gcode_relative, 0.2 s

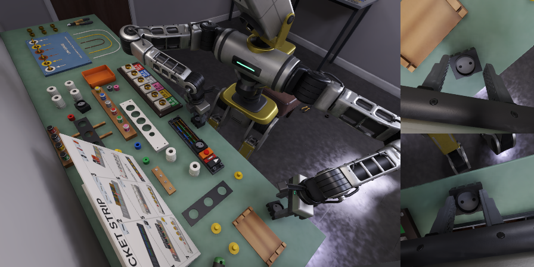R 225 -95 41, -20 4 -98, 21 98 0, 38. L 349 355 63, 8 -19 -98, -92 -38 0, 54. Base. Camera 720 251 696, -51 -34 -79, -64 76 9

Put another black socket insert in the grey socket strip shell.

T1 G91 G1 X0.0 Y-0.1 Z15.7 A0.0 B0.0 C0.0 S31.5
